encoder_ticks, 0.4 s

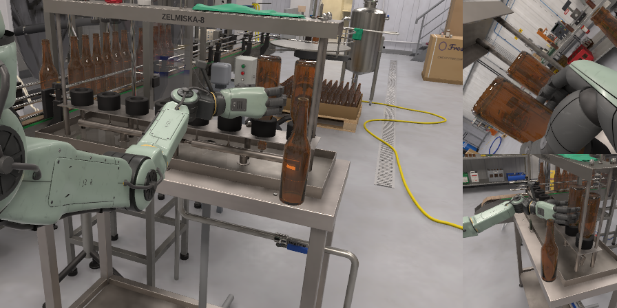R joints -53 57 49 -78 -55 160, 760 600 235, 80 60 0, 60 -80 0, 61, tips 19 12 149, 27 93 150, 5 93 150, -16 92 146. Torso joints 577. Camera 158 -426 498, 41 84 -36, 91 -42 6
1446,2702,2604,1162,1425,3866,61,19,12,149,27,93,150,5,93,150,-16,92,146,577

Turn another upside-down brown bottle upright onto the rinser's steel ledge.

1446,2733,2643,1208,1408,3786,46,21,35,147,27,80,149,6,85,149,-16,90,145,577
